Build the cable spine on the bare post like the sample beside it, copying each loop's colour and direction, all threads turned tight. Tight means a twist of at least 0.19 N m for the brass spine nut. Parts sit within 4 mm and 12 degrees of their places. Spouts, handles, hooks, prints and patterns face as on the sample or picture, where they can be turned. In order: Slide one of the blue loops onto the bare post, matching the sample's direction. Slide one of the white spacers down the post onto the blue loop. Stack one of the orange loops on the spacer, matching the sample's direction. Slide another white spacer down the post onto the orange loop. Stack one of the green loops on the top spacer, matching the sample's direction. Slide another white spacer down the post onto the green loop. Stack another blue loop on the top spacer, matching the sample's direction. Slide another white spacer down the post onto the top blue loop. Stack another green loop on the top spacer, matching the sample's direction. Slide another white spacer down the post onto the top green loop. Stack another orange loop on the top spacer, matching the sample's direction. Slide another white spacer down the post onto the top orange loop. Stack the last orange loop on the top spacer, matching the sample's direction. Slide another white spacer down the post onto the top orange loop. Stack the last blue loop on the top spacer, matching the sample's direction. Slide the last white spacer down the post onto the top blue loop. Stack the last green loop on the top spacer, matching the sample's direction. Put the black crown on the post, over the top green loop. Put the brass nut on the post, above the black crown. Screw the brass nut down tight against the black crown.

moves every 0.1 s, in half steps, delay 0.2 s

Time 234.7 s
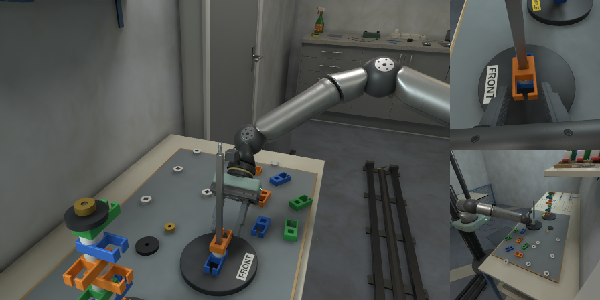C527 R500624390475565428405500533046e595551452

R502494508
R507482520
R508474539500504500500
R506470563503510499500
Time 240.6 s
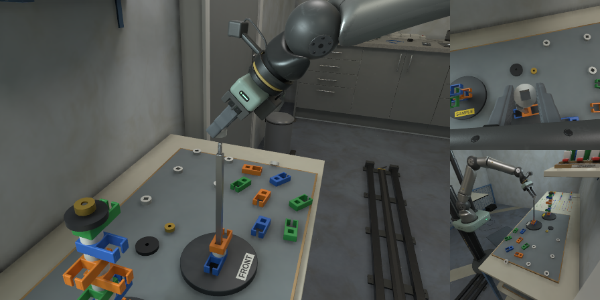C527 R495559385443577528545500590028e617494370

hold
hold
R500510500501500498500
R500522500
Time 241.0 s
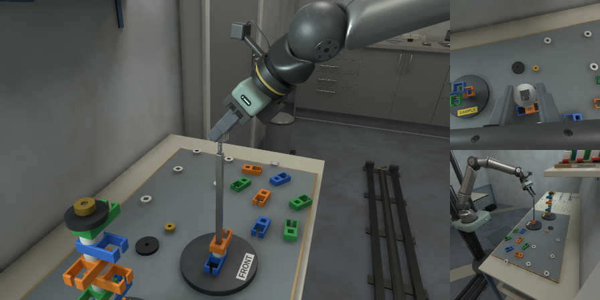C527 R495559383443577529545500589028e617494369

R498528499
R500528500
R502524501
R500518500
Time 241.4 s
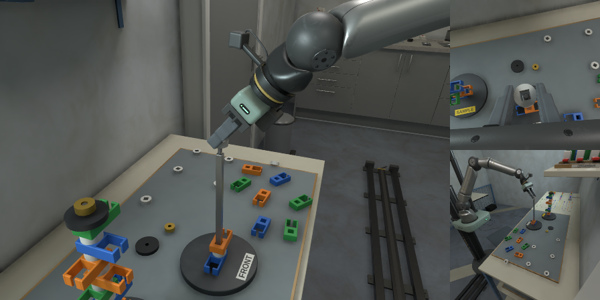C527 R495563383443577529546500589028e616495368

R500514500
R500512500
hold
hold
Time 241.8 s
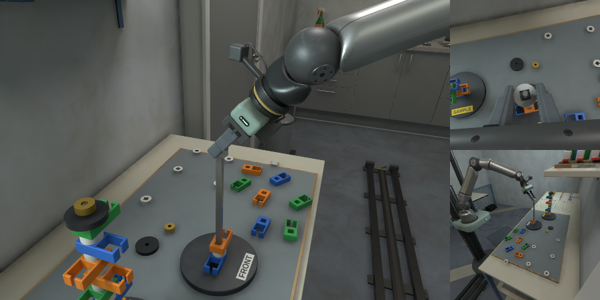C527 R495567383443577529545500589028e615496367

hold
R500514500
R500534500
R500558500
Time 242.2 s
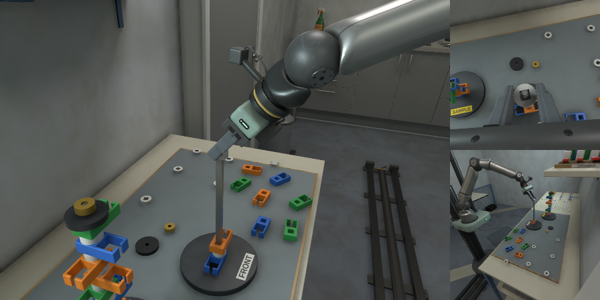C527 R495568383443577529545500589028e615496367

R500576500
R500588500
R500592500
R500592500
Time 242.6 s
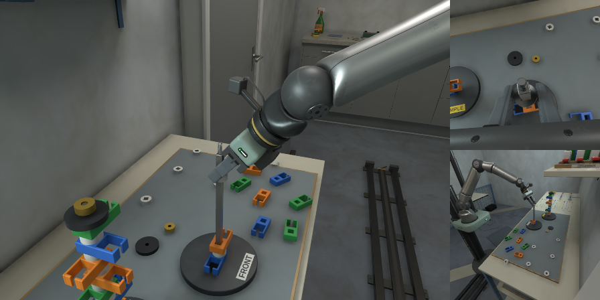C527 R495582383443577529545500589028e612499364

R500592500
R500592500
R500588500
R500576500
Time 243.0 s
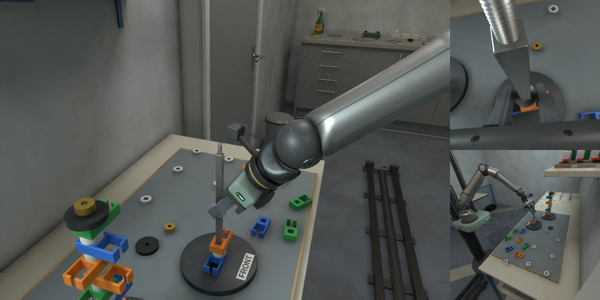C527 R495603383443577529546500589028e605507359

R501562498
R501540498
R500520500
hold
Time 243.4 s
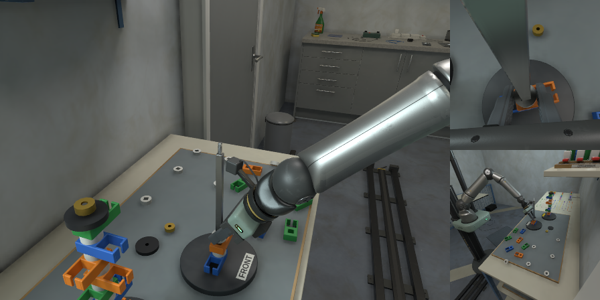C527 R495619383443577529546500589028e599516354

R500502500
hold
hold
R500500500500500500520
hold
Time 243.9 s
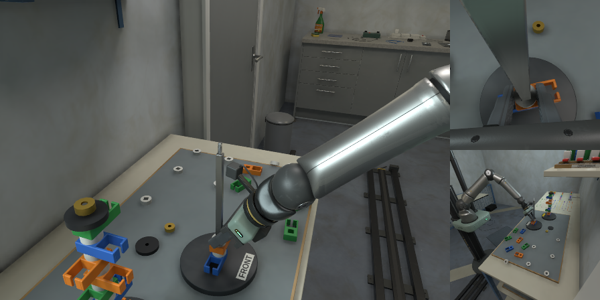C527 R495620383443577529545500589028e598518353

hold
hold
R505492498
R514482492
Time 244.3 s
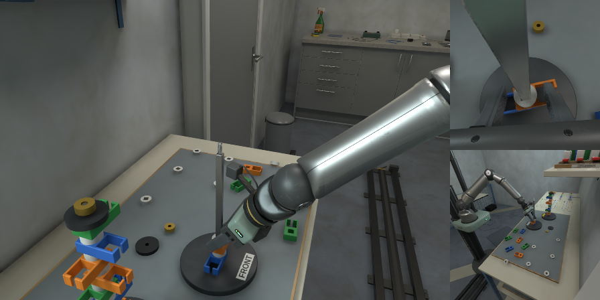C527 R495620383443577529545500589048e598518353

R532472493500496500500
R551470499500490500500
R570476514500480500500
R585490529500470500500
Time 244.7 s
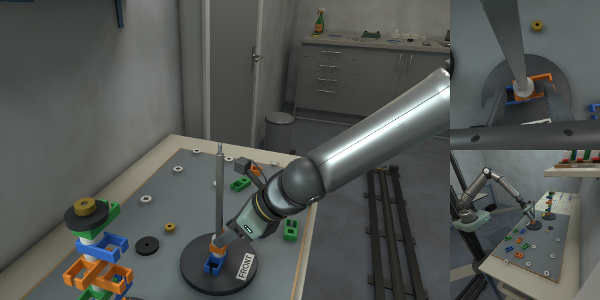C527 R500616382443577528543500590048e601514352

R589502541500466500500
R586508546500464500500
R580512550500462500500e520464575
R574512556500462500500e513472579
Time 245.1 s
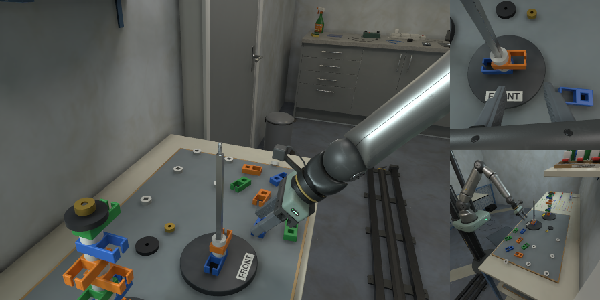C527 R519614389437577514522500598048e611501361

R568512559499464497500e507478582
R564510566498464499500
R559510570500464500500
R555512574500462500500
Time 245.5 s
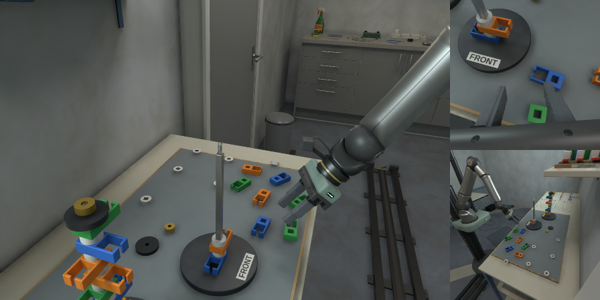C527 R535616401436577496494500600048e614495377

R550512579500462500500
R546512586500464500500e474520563
R541514585499464497500e467528559
R537518585499464497500
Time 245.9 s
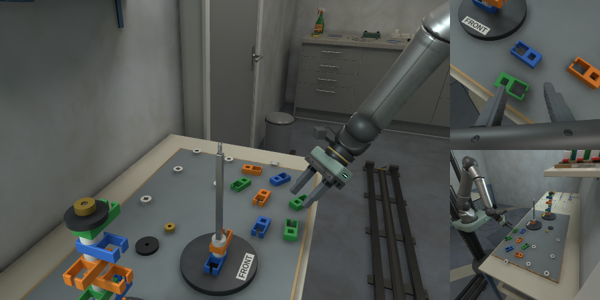C527 R546619418439576478466500594048e612495394

R530520570500472500500
R519524543500482500500
R509520521500492500500
hold
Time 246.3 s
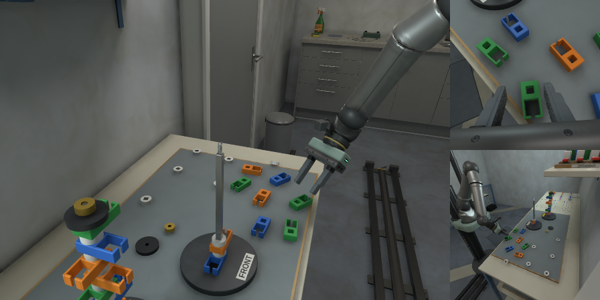C527 R554622435446577464445500584048e605502407

hold
hold
hold
R491510495
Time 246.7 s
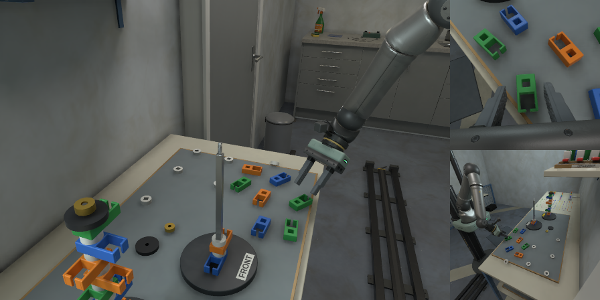C527 R554624436447576463443500582048e602505410

R481524489
R475538484
R477546485503500499500
R485540489
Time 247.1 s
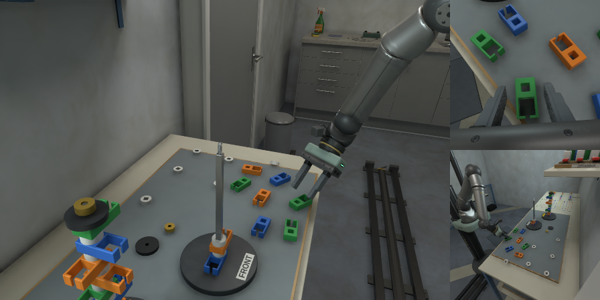C527 R551628435447576463443500582048e600506410

R495526497
R499512502
R500504500
hold
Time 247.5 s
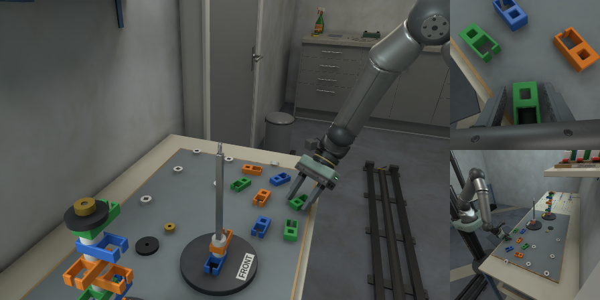C527 R549635433447577464443500582048e595512410

hold
R500500500500500500460
R500500500500500500460
R500500500500500500466
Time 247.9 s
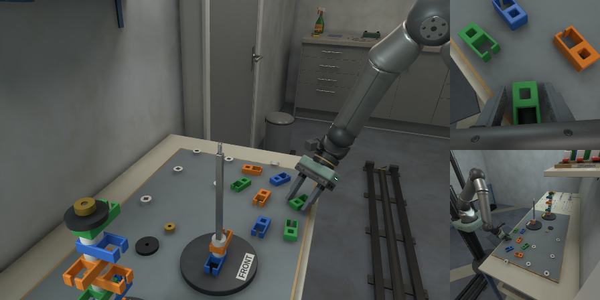C527 R549635433447577464443500582048e595512411

hold
R500498500
R500484500
R499466497499502502500
R492438486498510503500e536458472
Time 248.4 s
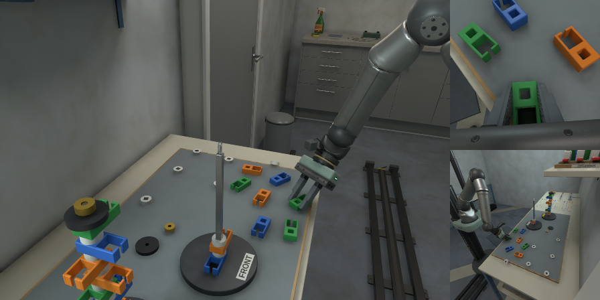C527 R549635433447577464443500582031e595512411

R483418472496518507500e554440457
R476408457494526510500e569434451
R473406450493530512500
R470408447493532512500
